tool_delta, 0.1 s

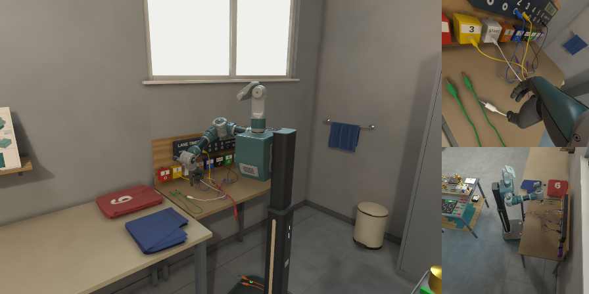R -166 644 1512, -7 100 3, 44 0 90, 28, tips 15 25 124, 24 69 125, 6 68 125, -10 41 66, -21 39 60. Base. Camera 1556, 0 26 96, 100 0 0

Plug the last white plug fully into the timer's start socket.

R506501502500500501500t500501500i500501500r500500499l500500499 B500500500
